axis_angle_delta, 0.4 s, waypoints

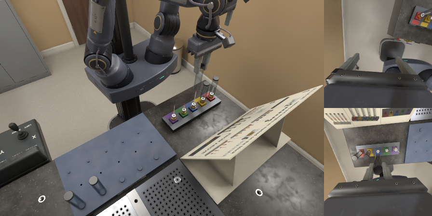R 457 -7 248, 0 0 -100, -12 -99 0, 25. L 311 302 239, 0 0 -100, 0 -100 0, 110. Base. Camera 762 -464 664, -48 43 -77, 67 74 0

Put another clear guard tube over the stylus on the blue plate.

right position: 0.1 0.0 -5.3; rotation: 0.36 0.93 -0.10 0.1; gripper: 0.0
left position: 0.0 0.0 0.0; rotation: 0.68 -0.73 0.04 0.1
base: 0.0 0.0 0.0
